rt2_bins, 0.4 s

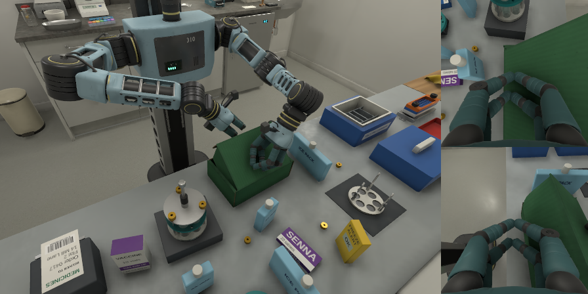R 455 36 944, 4 70 -71, 100 -7 0, 0, tips 19 -6 131, 19 7 130, -19 3 129, -19 -10 131. L 613 2 935, 1 -55 -84, -100 0 0, 0, tips 18 6 130, 19 -7 130, -19 -12 131, -19 0 126. Base. Camera 942 -347 1430, -61 40 -68, 52 85 3

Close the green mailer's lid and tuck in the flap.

0 132 128 119 128 128 128 255 128 128 128 128 128 128 128 128 128 128 128 128 127 128 126 128 128 128 255 128 128 128 128 128 128 128 127 128 128 128 128 128 128 128
